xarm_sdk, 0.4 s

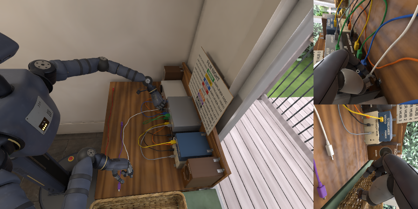R 454 -207 97, 31 -55 -77, 89 46 3, 16, tips 15 25 124, 15 69 125, 6 44 74, -10 40 66, -21 39 59. L 700 266 42, 63 -2 -78, 2 100 0, 0, tips 26 -40 123, 16 -59 126, 7 -45 63, -10 -42 56, -22 -41 51. Base. Camera 501 -439 870, 14 66 -74, 99 -12 9
right.set_servo_cartesian([454.0, -206.5, 97.5, 177.8, 39.2, 116.1])
right.set_gripper_position(142)
right.move_thumb(15.3, 25.1, 124.0)
right.move_index(15.4, 68.6, 125.4)
right.move_middle(6.3, 43.7, 73.9)
right.move_ring(-9.7, 40.2, 65.9)
right.move_little(-20.9, 38.8, 59.4)
left.set_servo_cartesian([699.9, 266.2, 42.1, -180.0, 38.9, 178.6])
left.set_gripper_position(0)
left.move_thumb(25.8, -40.4, 122.9)
left.move_index(15.6, -59.4, 125.8)
left.move_middle(6.6, -44.7, 63.5)
left.move_ring(-10.2, -42.3, 56.4)
left.move_little(-21.6, -41.5, 51.2)
base.move(0.0, 0.0, 0.0)

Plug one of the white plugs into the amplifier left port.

right.set_servo_cartesian([456.8, -206.4, 95.8, 178.1, 39.2, 116.3])
right.move_thumb(15.4, 24.7, 124.8)
right.move_index(15.3, 68.2, 125.4)
right.move_middle(6.2, 43.8, 74.2)
right.move_ring(-9.7, 40.2, 66.1)
right.move_little(-20.7, 38.9, 59.4)
left.set_servo_cartesian([713.2, 267.9, 41.6, -180.0, 39.8, 179.1])
left.set_gripper_position(3)
left.move_thumb(16.8, -49.4, 119.9)
left.move_index(18.0, -45.4, 120.9)
left.move_middle(6.6, -44.7, 63.3)
left.move_ring(-10.6, -42.6, 56.2)
left.move_little(-21.0, -41.5, 50.9)
base.move(0.1, 0.0, 0.0)
